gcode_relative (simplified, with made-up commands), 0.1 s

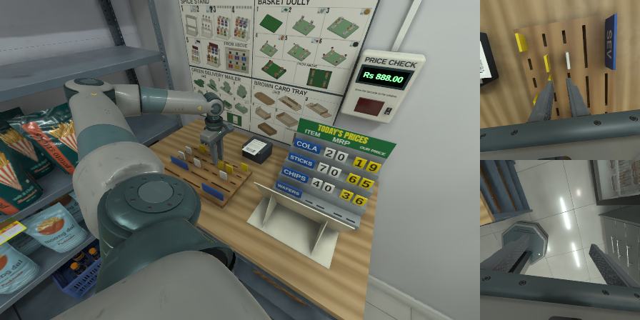R 457 -391 351, 0 0 -100, 0 -100 0, 128. L 358 660 95, 0 0 -100, -91 -41 0, 27. Base. Head 57 41. Camera 99 72 638, 41 64 -65, 84 -54 0

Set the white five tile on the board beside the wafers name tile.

T1 G91 G1 X-0.1 Y0.3 Z0.1
T2 G91 G1 X-12.9 Y18.3 Z-2.0
